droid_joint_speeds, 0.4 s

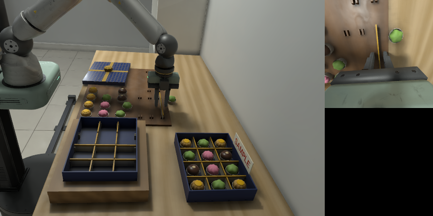R joints -2 45 -30 86 25 56 54, 600 -183 30, 0 0 -100, 100 1 0, 26. Torso joints 447. Base. Camera 489 -1022 528, 12 84 -52, 99 -9 8

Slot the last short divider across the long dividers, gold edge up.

[0.00, 0.00, 0.00, 0.00, 0.00, 0.00, 0.00, 1.00, 0.000, 0.000, 0.000, 0.000]
